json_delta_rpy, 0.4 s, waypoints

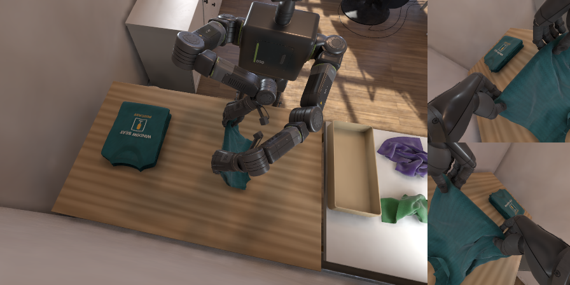R 389 -77 244, 1 -1 -100, 37 -93 1, 0, tips 21 51 121, 20 73 125, 2 57 130, -13 57 122, -28 59 109. L 571 -66 244, -1 -2 -100, 8 100 -2, 5, tips 16 -31 125, 21 -51 126, 2 -50 126, -13 -48 122, -28 -48 109. Base. Camera 836 -7 1070, -38 -13 -92, -31 95 -1

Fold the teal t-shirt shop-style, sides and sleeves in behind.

{"right": {"position": {"x": -6.3, "y": 27.3, "z": 33.0}, "rotation": {"roll": -1.3, "pitch": -0.3, "yaw": -0.6}, "thumb": {"thumb_x": -1.2, "thumb_y": 24.2, "thumb_z": -14.9}, "index": {"index_x": 0.7, "index_y": -11.1, "index_z": -2.6}, "middle": {"middle_x": 2.9, "middle_y": -20.4, "middle_z": -10.4}, "ring": {"ring_x": 0.0, "ring_y": 0.7, "ring_z": 0.0}, "little": {"little_x": 0.1, "little_y": 0.0, "little_z": 0.0}}, "left": {"position": {"x": -2.2, "y": 29.4, "z": 34.0}, "rotation": {"roll": -1.4, "pitch": 0.0, "yaw": 0.8}, "grip": 0.00, "thumb": {"thumb_x": 4.0, "thumb_y": -40.9, "thumb_z": -19.2}, "index": {"index_x": -2.8, "index_y": 23.5, "index_z": -11.4}, "middle": {"middle_x": 2.8, "middle_y": 13.1, "middle_z": -7.2}, "ring": {"ring_x": 0.4, "ring_y": 0.5, "ring_z": -0.9}, "little": {"little_x": 0.1, "little_y": 0.0, "little_z": 0.0}}, "base": {"forward": -0.1, "left": 0.1, "turn_left": 0.0}}
